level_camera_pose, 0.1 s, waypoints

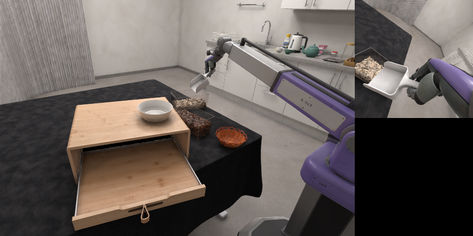R 214 354 1270, 1 100 -4, -36 4 93, 12, tips 14 32 121, 24 61 123, 6 57 122, -8 29 64, -17 31 57. Camera 594, 2 47 88, 100 -4 0
R553588568501600496464504593012t500500500i500500500m500500500r500500500l500500500

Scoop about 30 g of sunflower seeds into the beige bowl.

R555593581502600497457503590001t503517494i499492498m500495498l501500501
